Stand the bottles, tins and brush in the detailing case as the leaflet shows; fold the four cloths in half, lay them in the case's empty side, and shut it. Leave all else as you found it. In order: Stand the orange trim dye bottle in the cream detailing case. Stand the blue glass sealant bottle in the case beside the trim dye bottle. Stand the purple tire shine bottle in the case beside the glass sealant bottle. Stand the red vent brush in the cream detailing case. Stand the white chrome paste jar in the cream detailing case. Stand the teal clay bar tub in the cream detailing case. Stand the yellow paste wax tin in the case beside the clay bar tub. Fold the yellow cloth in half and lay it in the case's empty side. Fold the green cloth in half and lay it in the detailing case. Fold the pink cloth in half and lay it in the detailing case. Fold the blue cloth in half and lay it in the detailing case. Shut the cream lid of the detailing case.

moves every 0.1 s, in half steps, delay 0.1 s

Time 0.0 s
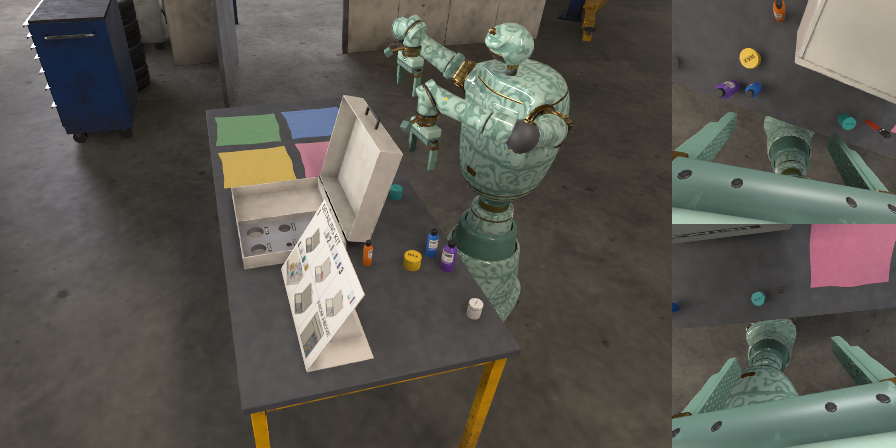C538 R570688692500600500464500593110e572656761 L573709598500600500463500593110e632665559

hold
L502500501 B501503499
B503511497
L501500498 B506523495
B510534492
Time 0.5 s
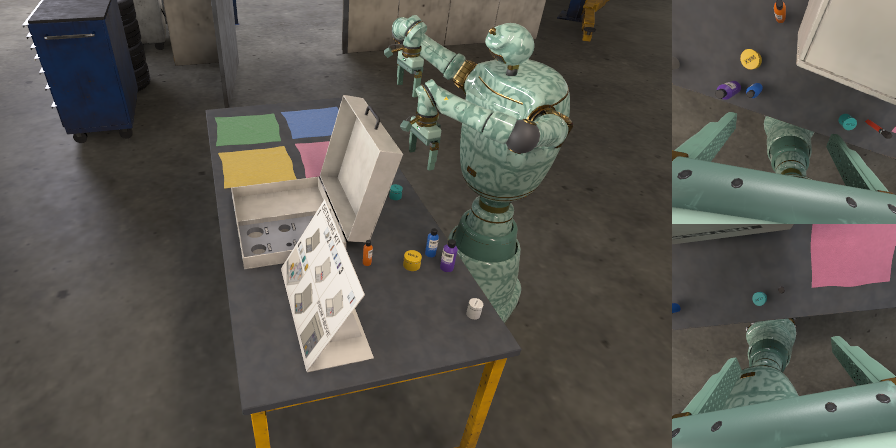C538 R571688689500600499464501593110e573656757 L572708595501600500464500593110e632665555

B513543489
R501498496 B516552487
B517558486
B518562485
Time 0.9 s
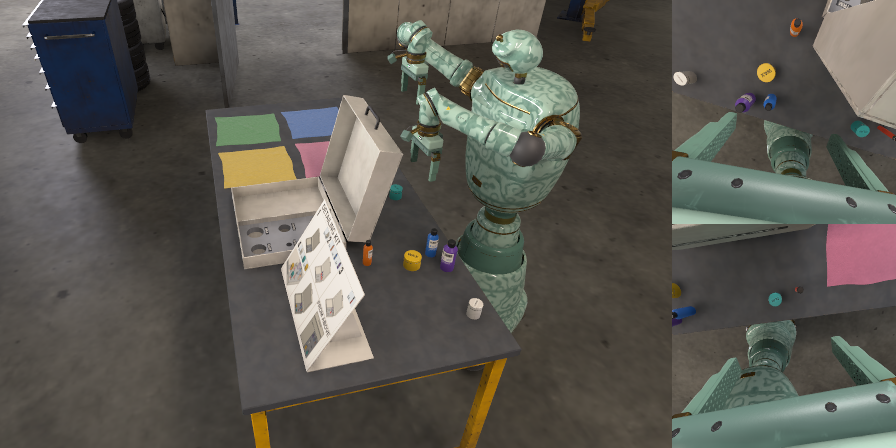C538 R573688670500600499468500595110e577656739 L571709576501600500467500595110e629665535

B519564484
B520565484
B519562485
B517558486
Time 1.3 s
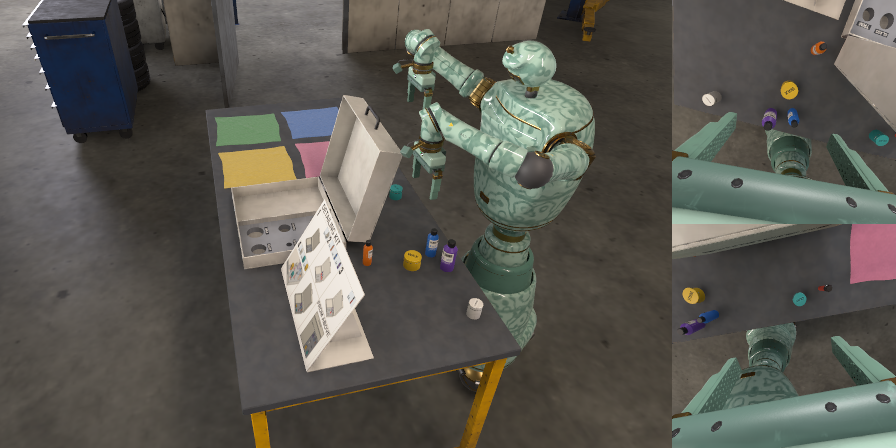C538 R574688646500600500472500596110e582656715 L568709553501600500472500596110e624665509

B515551488
B512543490
B510534492
R501500504 B507523494
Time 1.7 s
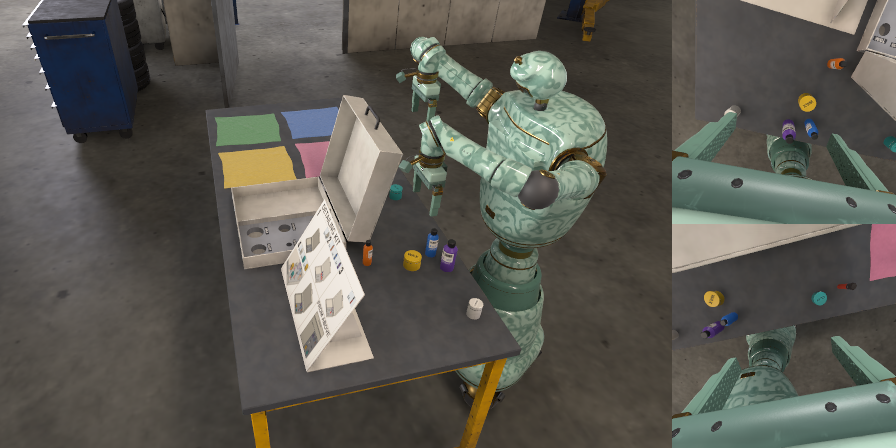C538 R575688630500600500475500597110e584656701 L566709537501600500475500597110e621665494

B503511497
hold
hold
hold
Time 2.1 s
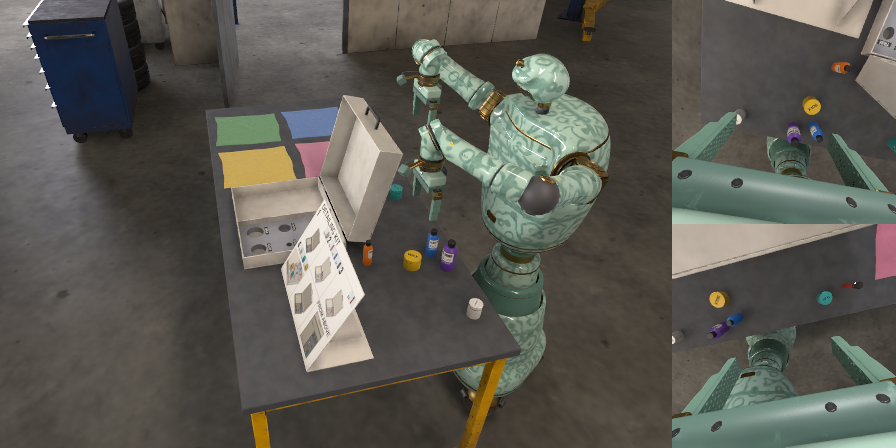C538 R575688627500600500476500597110e585656695 L566709534501600500475500597110e620665488

hold
R502506492 L498504500500504500500
R507514487500498502495 L495508505502510502496
R511528476 L486514508501520504500
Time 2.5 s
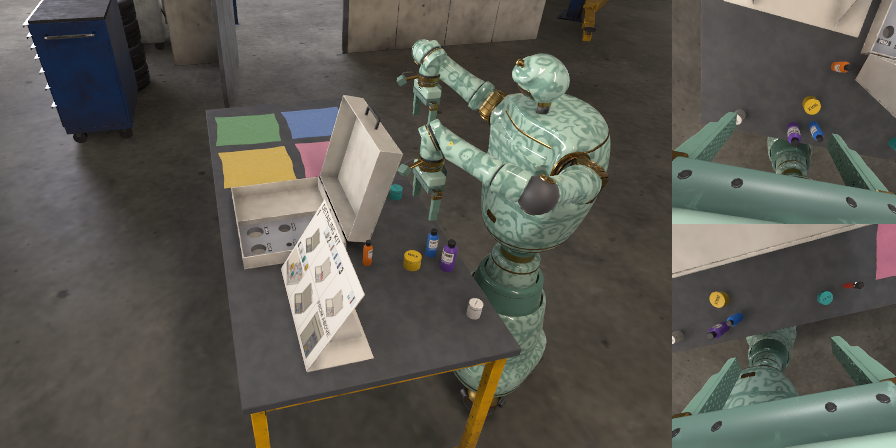C538 R575689626499600500475500597110e585656695 L566709534500600500477500597110e620666488

R513540464499496504497 L482520507503528507497
R514546458499496504500 L478526508502534509500
R517548456497494504496 L478528510502534509497
R519548455497494504500 L477528512502536509500
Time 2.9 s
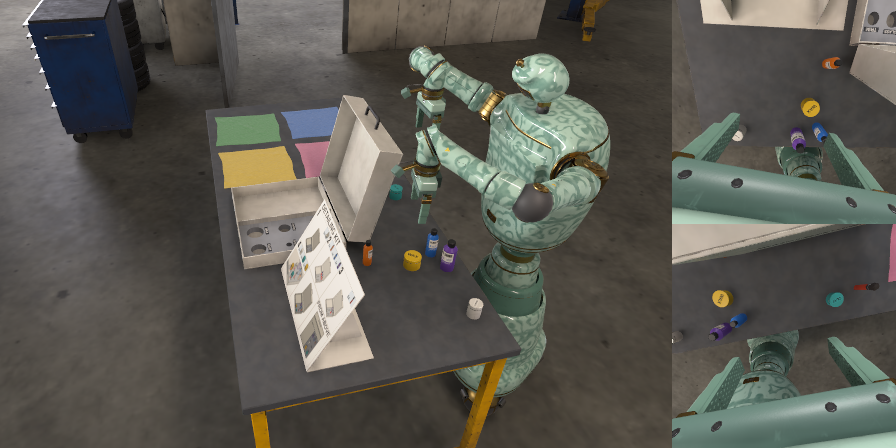C538 R578698619497600499473500596098e581659690 L561714536496600502498498600100e618671488

R517548456497496506496 L477526512502536509496
R517548456499496506500 L478526510502534509500
R517550456499496504497 L480528510505534507497
R517550454497494504500 L479528512505534507500
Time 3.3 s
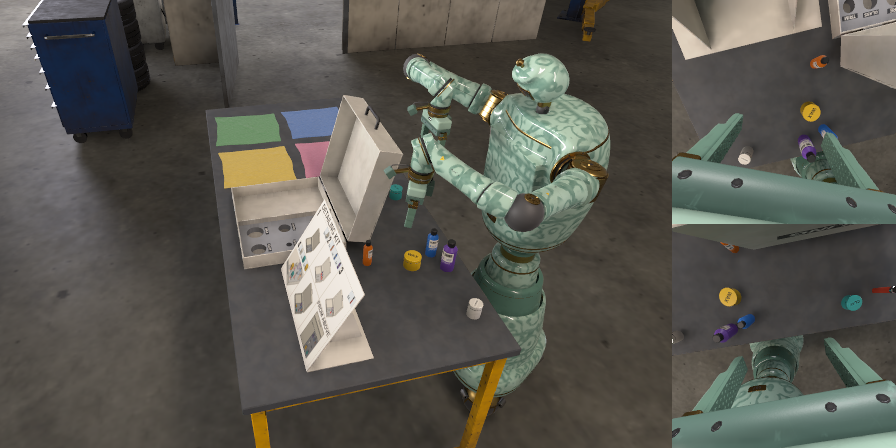C538 R582709608493600498469500595091e574665680 L556721539491599507527496596093e615681489

R517548454497494504496 L479528512502534509497
R517548456497496504500 L479526512502534509500
R517548456497496504496 L479526512502536509497
R517550456497494506500 L478526510502536509500
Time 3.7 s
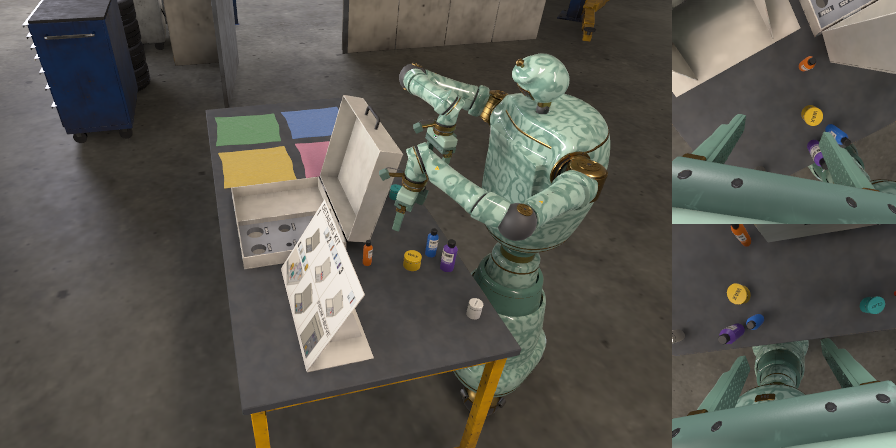C538 R585719600491600497466500594083e571668672 L552726541488599511548496588087e613687491

R516550458499494506497 L478528510502534509497e494542511
R514550460499496504500 L479528512502534509500e493544515
R513552462497496504495 L479528512502534509496
R510556467 L479530514505532507500
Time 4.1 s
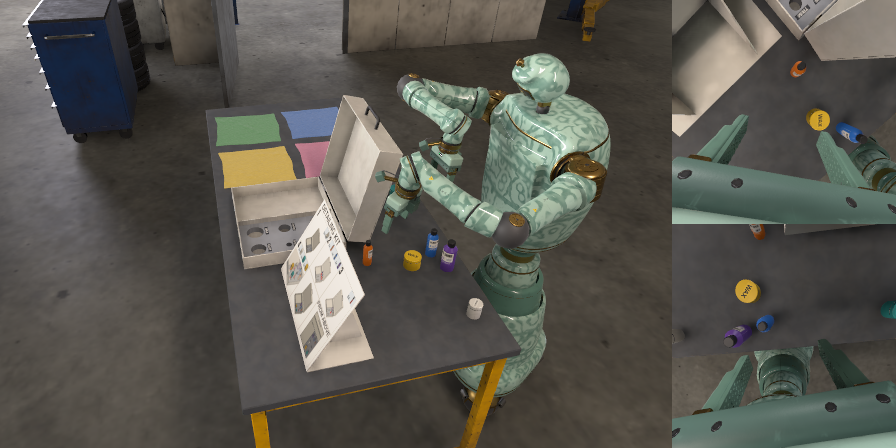C538 R588730591488599496463499593075e568674662 L547732543486598516569498572080e611696493

R507558473497496504494e494542468 L478536520505532507493
R505562476 L476548528505530507500
R504562478498498502495 L474558538505524507492
R504562478498498502500 L473568546505520505500
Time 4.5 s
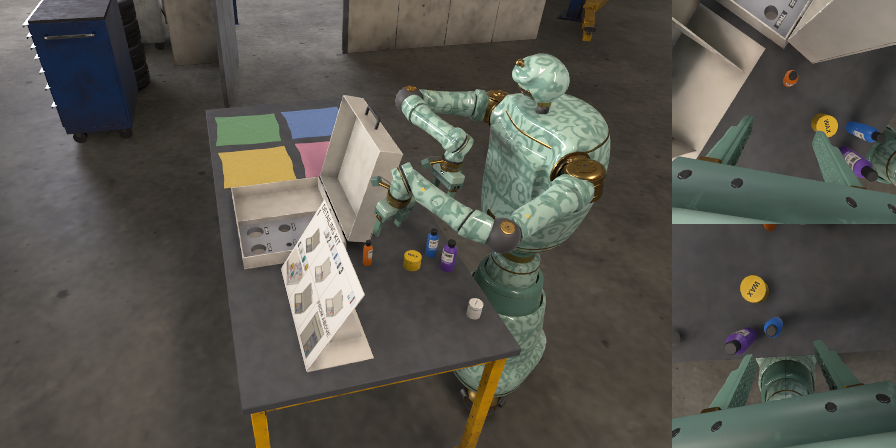C538 R589744584486599494461500592064e567684653 L541743549486596524585499553065e609706500

R504564480500498502495 L472576552505520505493
R503562482500498502500 L472580552507518505500
R503558482498498502500 L472574550507516505497
R503542486498498502500 L480556539505512505500
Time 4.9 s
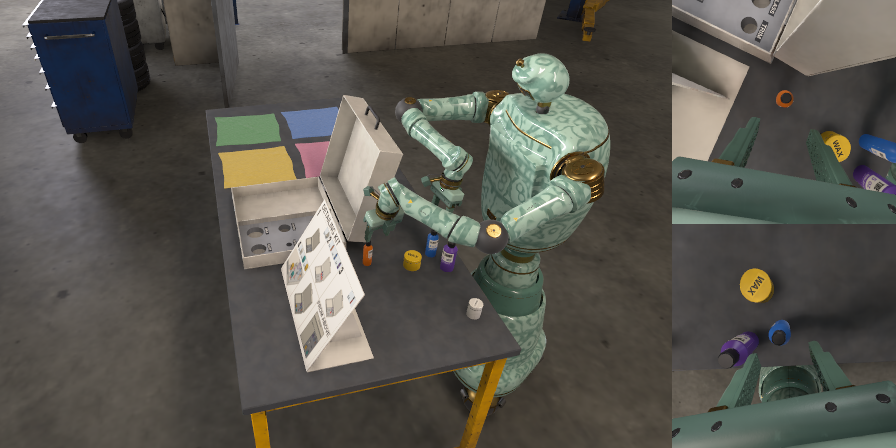C538 R590758580485599494460500592059e567692648 L535759559487594530591499541055e606715511

R502526492 L487534524502508502500
R503512496500498502500 L494516511
hold
hold
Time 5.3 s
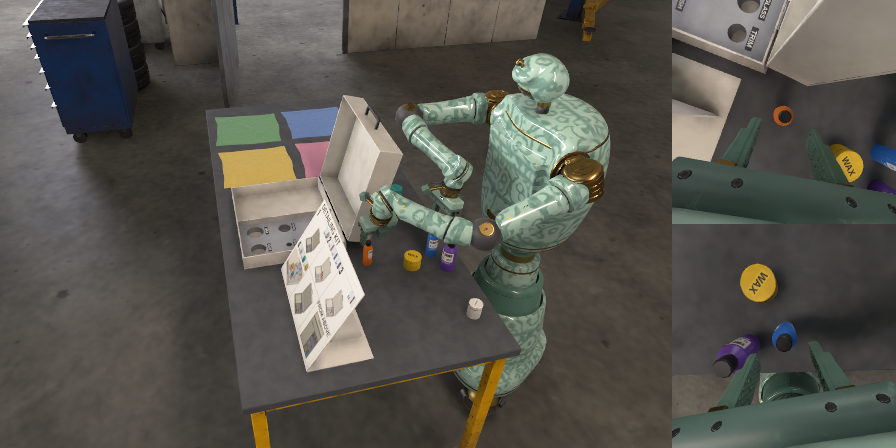C538 R590761579484599493459500591059e567694647 L533764563488594532593499538055e605717515

hold
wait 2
L502496500
hold
hold
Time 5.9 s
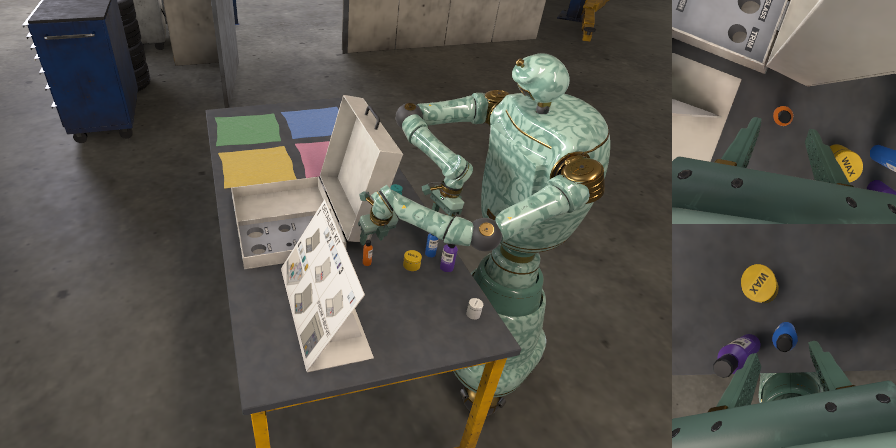C538 R590761579484598493459500591059e567694647 L533763563488594531593500538055e605717515

hold
R500504502 L500506502
R498514502e502518502 L501514504
R494528501500502500500 L500528508502500502500
R492538498500502500497 L498538512502500502497
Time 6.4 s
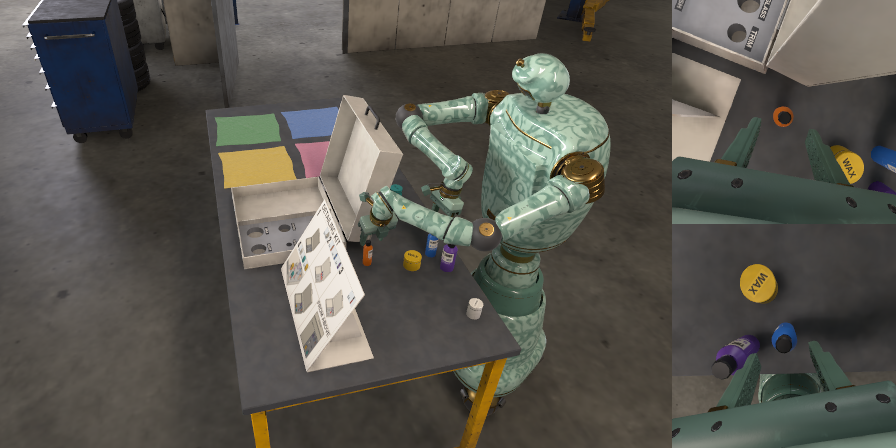C538 R589763579484598493459500591059e567695647 L533765563488594532593500538055e605718516

R490546498 L497546516
R492548498 L497546516
R492546498 L497548516
R494544497 L495542515
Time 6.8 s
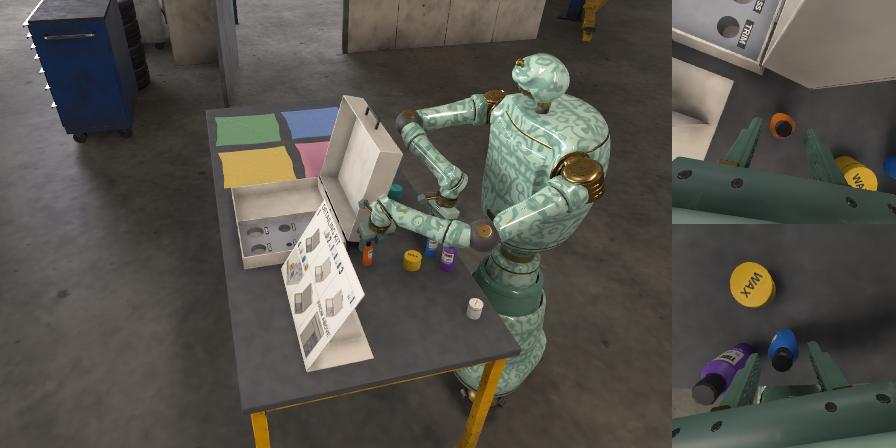C538 R587772579484598493459500591056e568701647 L533774566487594532593500538052e606722519

R494532497 L496530509
R496520499 L499520506500500500497
R500508500 L499510504
hold
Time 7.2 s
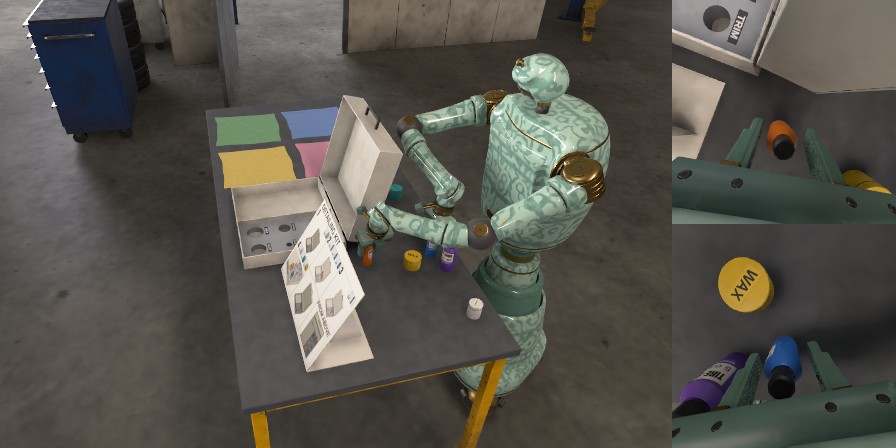C538 R586779578484598493459500591056e569705647 L532782568487594532593500538049e606724524

R502500500
hold
hold
hold
R500498500500500500497 L502498500500500500497
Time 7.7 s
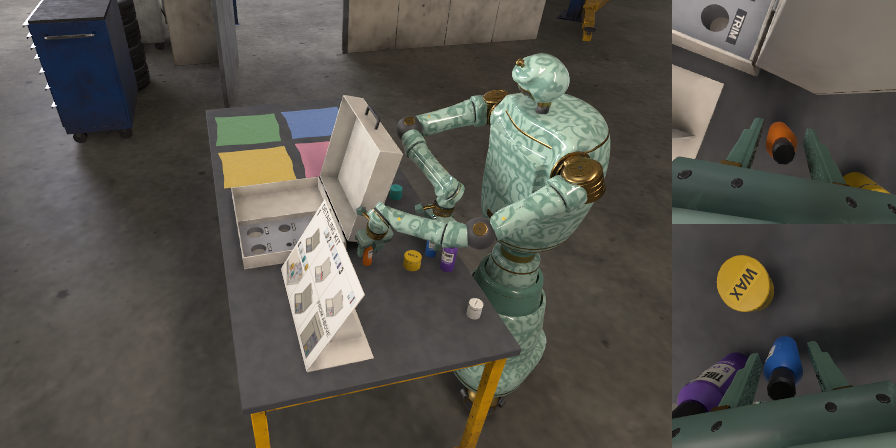C538 R586780578484598493459500591056e569706647 L532782568487594532593500538049e606724525

hold
R500500500500500500497 L502498500500500500497
L500500500500500502497
R502500500500500500497 L500500500500500502497
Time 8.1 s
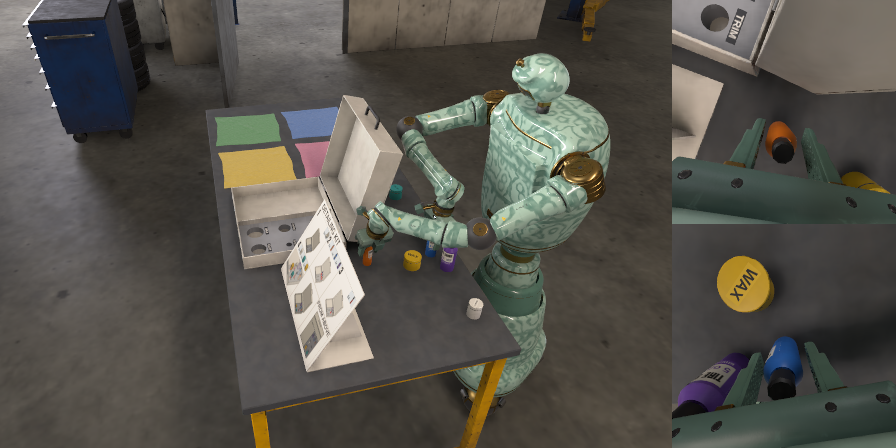C538 R586780578484598493459500591050e569706647 L532782568487594532593500538043e606724524

R502498500 L502498500500500500497
R502498500500500500497 L502498500500500500497
L500498500500500500497
R500500500500500500497 L500500500500500500497
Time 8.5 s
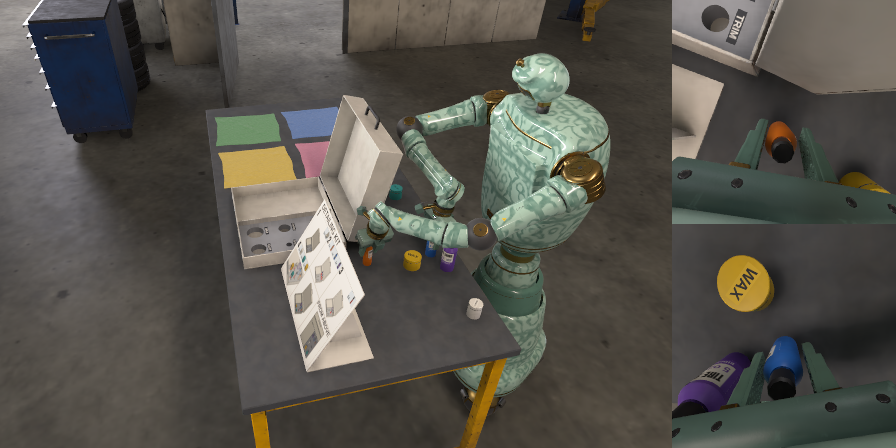C538 R586780578484598493459500591044e569705647 L532782568486594532593500538037e606724524

L500498500500500500497
R500498500500500500497 L502498500500500500497
R502498500 L502498500500500500497
R502498500500500500497 L502500500500500500497
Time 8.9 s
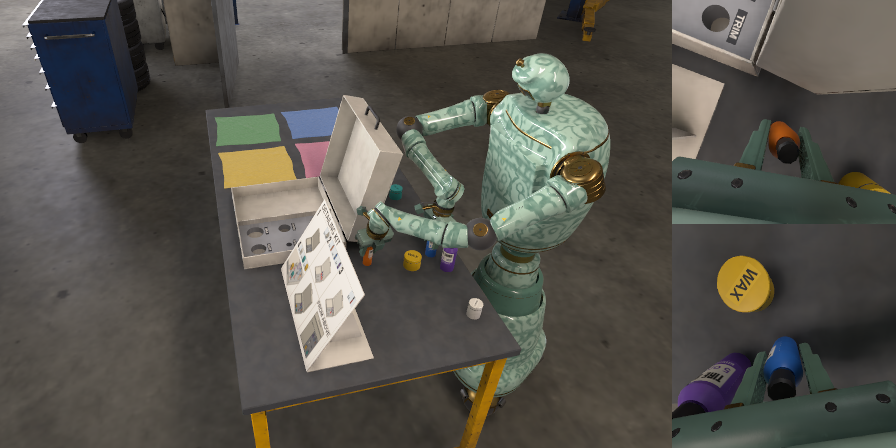C538 R586780578484599493459500591038e569705647 L532782568487594532593500538031e606724524

L500500500500500500497
R500500502500500500497 L500500500500500500497
hold
R500500500500500500497 L500500502500500500497
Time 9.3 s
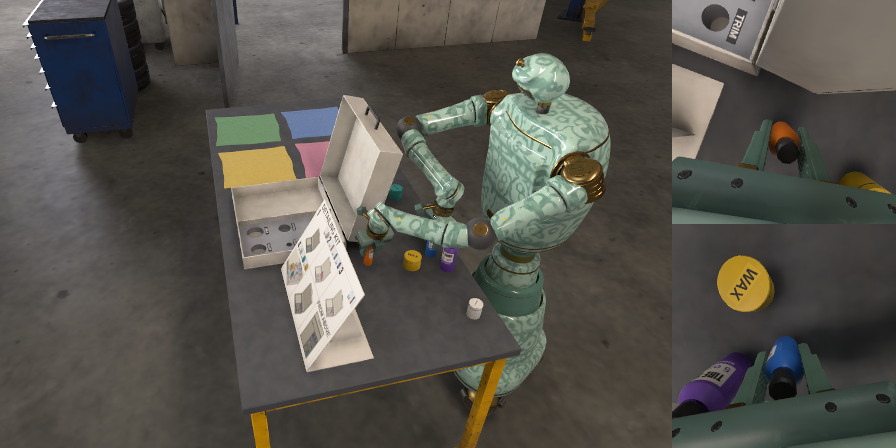C538 R586779578484599493459500591036e569705647 L532782568487594532593500538029e606724524

R502500500500500500497 L500500502500500500497
R502500500500500500497 L500500500500500500497
R502500500500500500497 L502500500500500500497
R500500500500500500497 L502500500500500502497
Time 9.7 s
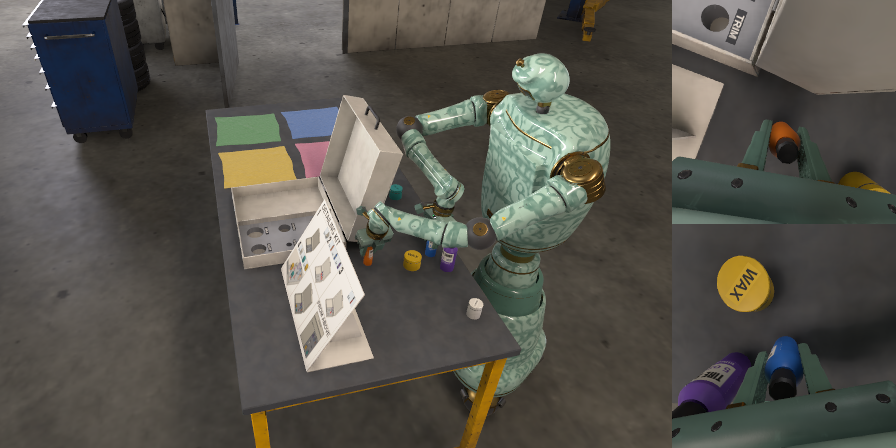C538 R586779578484599493459500591036e569705647 L532782568487594532593500538029e606724524

R500500500500500500497
hold
R500500500500500500497 L500500500498500498497
hold
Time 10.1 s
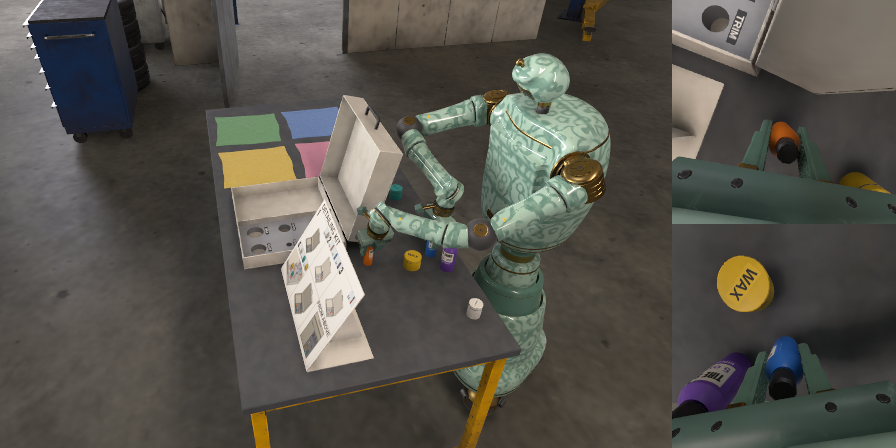C538 R586779578484599493459500591036e569705647 L532782568486594532593501538029e606724524

L500500500500500500500
R502494500 L502492498
R502484500 L503478496
R502466502500500500497 L506454491
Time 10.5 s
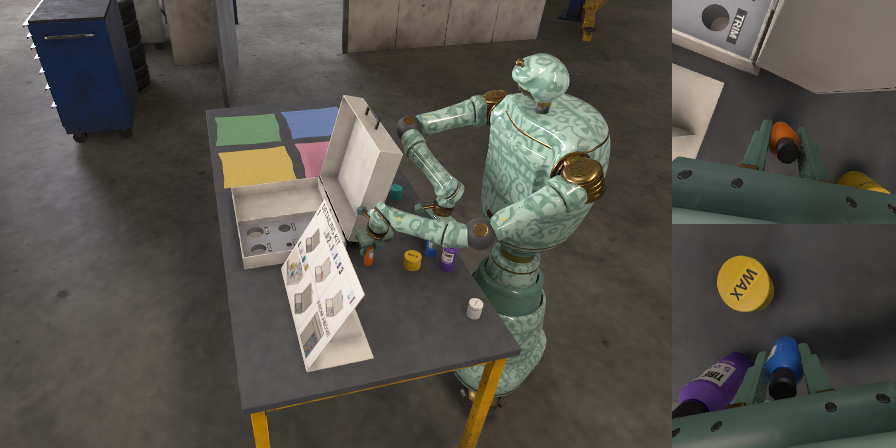C538 R586778578484599493459500591036e569705647 L532780568487594532593500538029e606724523

R502448502 L512432482500498500500
R502434502e493464507 L520420469500494500500
R502426502e494460509 L531420457500488500500
R501428506 L543428447500482498500
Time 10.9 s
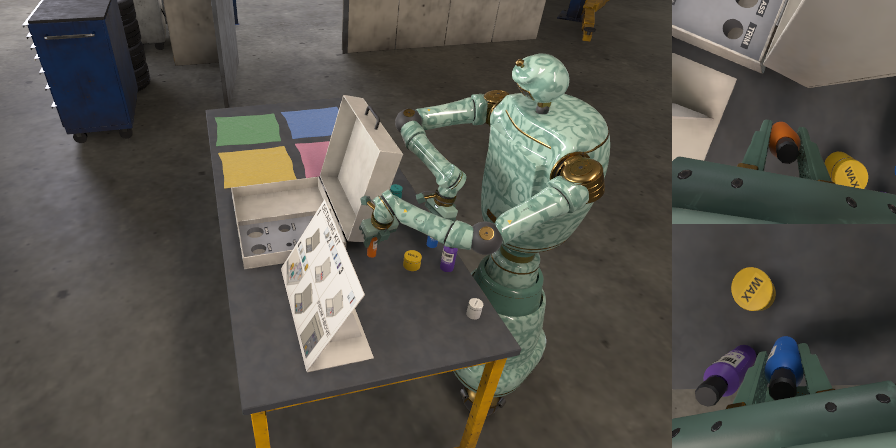C538 R586766579485599493459500591036e567697648 L536765562485594531591501542029e608720512

R500432510500500502500 L550432440500478498500
R498442520 L555440437500476498500
R496452532500502500500 L555442435500474498500
R491462545 L558450440500474498500
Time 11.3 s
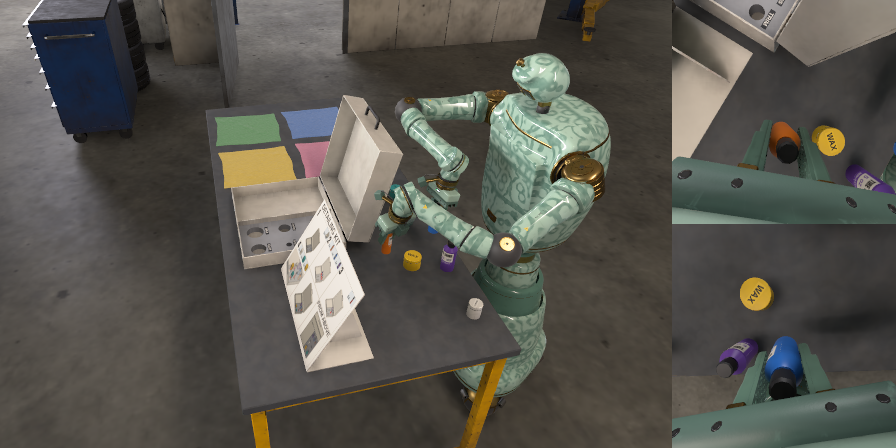C538 R586753583484598493460500592036e567689653 L546752549480594528582500557029e616716495

R489472557500502500500 L561460447500470498500
R488478565500504500500 L564472455500468498500
R489482569 L566482462500466500500
R486484571502504500500e512492576 L568488466500464500500
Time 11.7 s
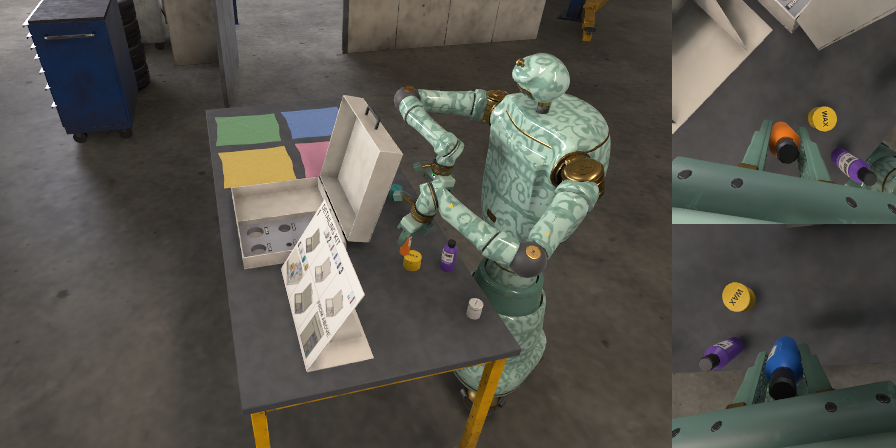C538 R583748596484598492462501592036e567685668 L559745539474594523567501574029e627712482

R486486571e516496576 L569490469500464498500
R486486571500504500500 L569492469500464498500
R486486573500504500500 L569492469500464498500
R486486571 L569492469500464498500
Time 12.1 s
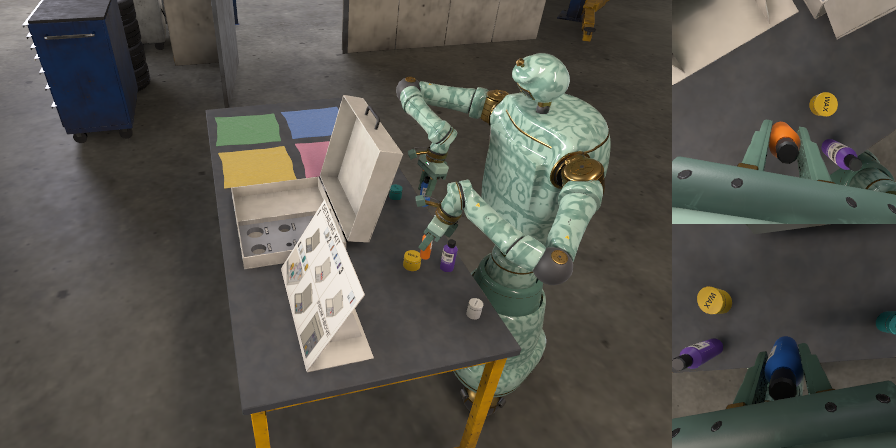C538 R580745611483598493464501593036e572683685 L574743533469594515545501589029e638708473

R486486571502504500500 L572492467500462498500
R487486569 L569492469500464498500
R487486567500504500500 L565492470500464500500
R489488557 L556494474500470500500
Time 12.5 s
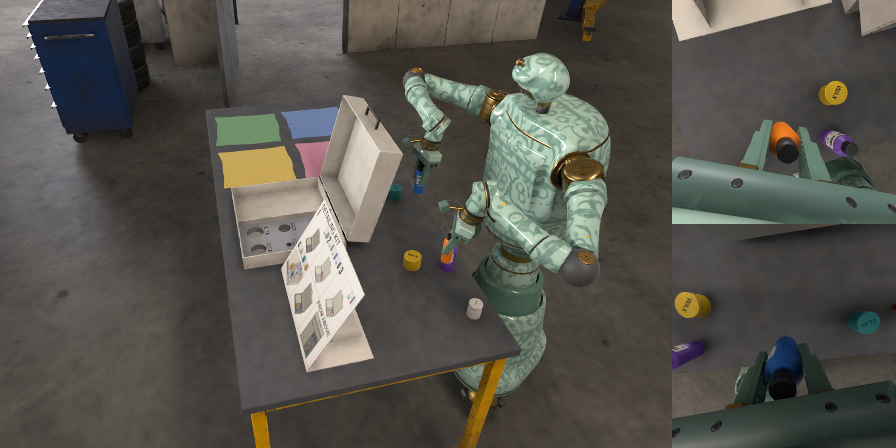C538 R577743624483598493466500594036e578682697 L586742527466594508524500597029e647704468

R492492541 L540496483500478498500
R496496522502502498500 L522498490500488498500
R498498508 L509500494
hold
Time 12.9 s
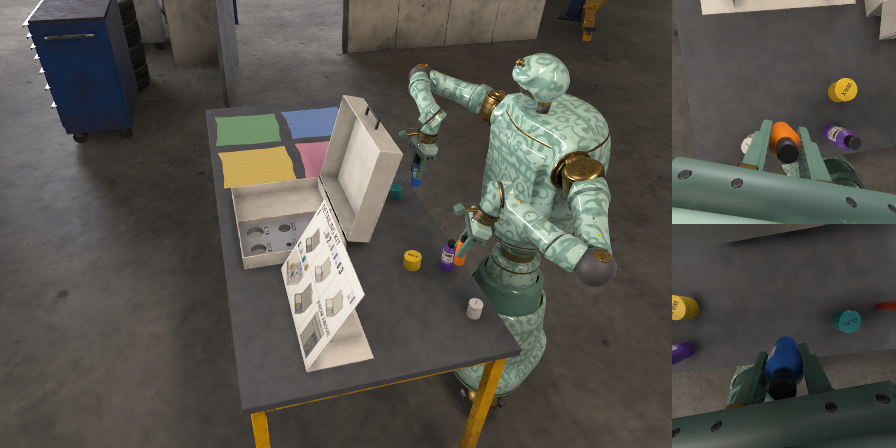C538 R575742631484598494467501594036e585682707 L594741524466594503510500599029e655701465

hold
hold
B500501499
R500498500 B499504498
B497508497
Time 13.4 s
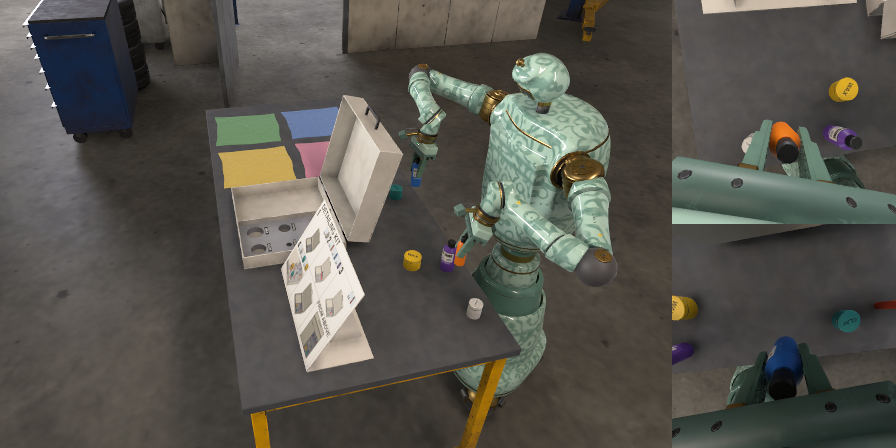C538 R576742631484599494468500595036e586682707 L594741524466594503510500599029e655701464

B495512496
B494516494
L502498500 B493521492
B491525490
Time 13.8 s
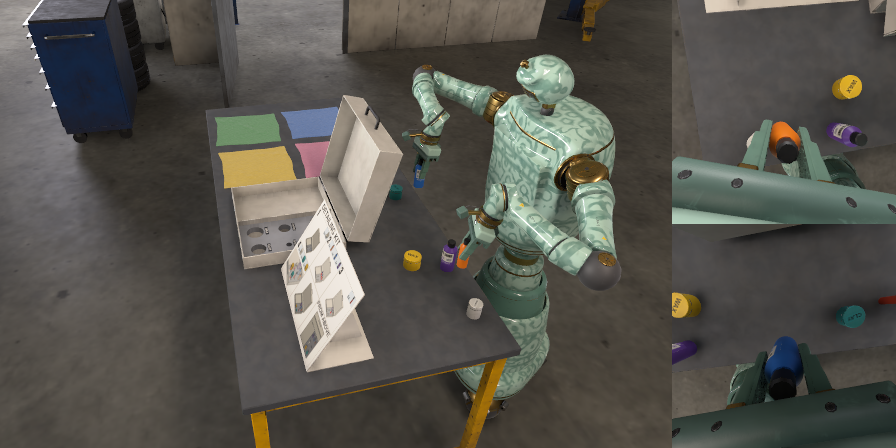C538 R579742629484599494469500595036e589682704 L595741520466594504512500599029e656701461

B490529489
B489532488
B487536487
B486539485
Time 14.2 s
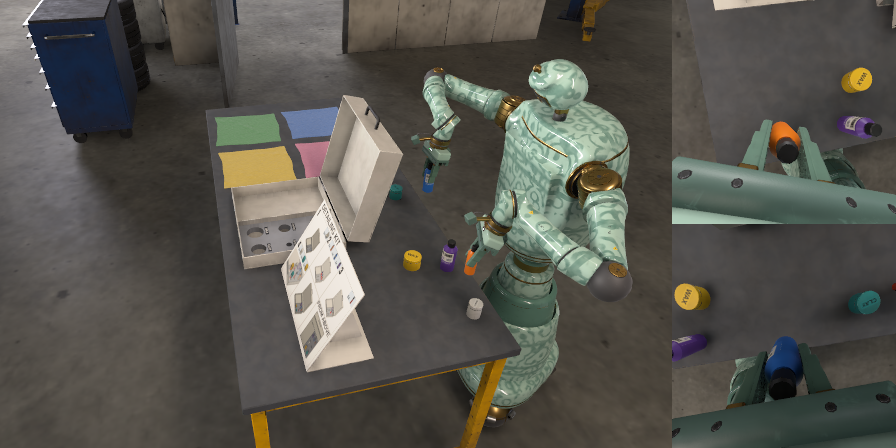C538 R586742621484599495472500596036e599682696 L600741513466594505515500599029e658701451

B486541484
B485544483
B484547483
B483548482
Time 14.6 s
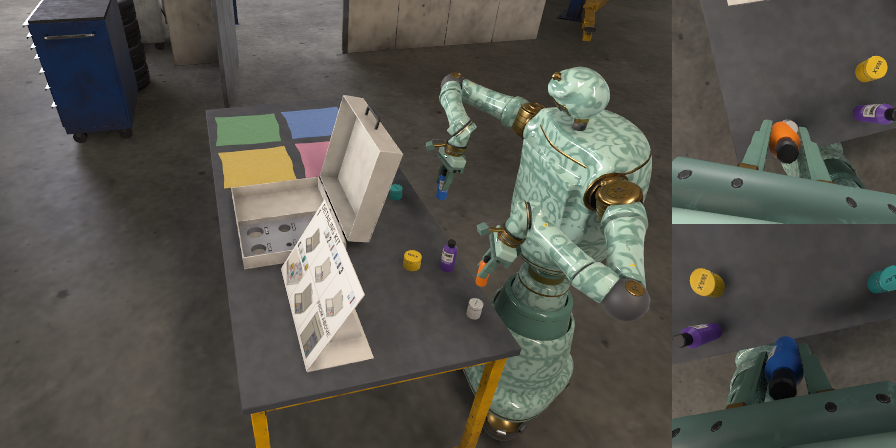C538 R597742610483599496476500597036e614682684 L605741501466594506519500598029e661701436

B483550481
B483551481
B482552481
B482552480
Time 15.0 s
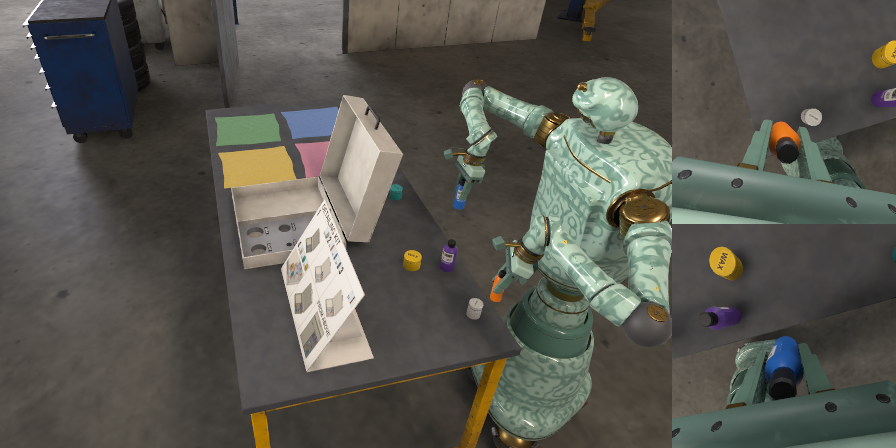C538 R610742595483599497481500598036e630682668 L612741486467594508525500597029e664701419

B482552480
B482552480
B482552480
B483551481
